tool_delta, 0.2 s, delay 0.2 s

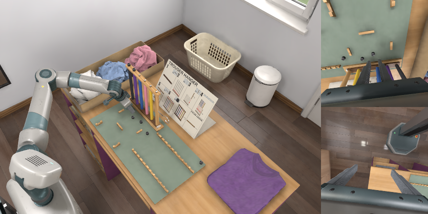R 119 1129 154, 0 100 0, -62 0 79, 128. L -179 1343 1064, 26 95 20, -62 0 79, 28. Base. Camera 1442, 0 78 63, 100 0 0

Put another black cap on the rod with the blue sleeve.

R500500500 L505496539500498500500 B500500500
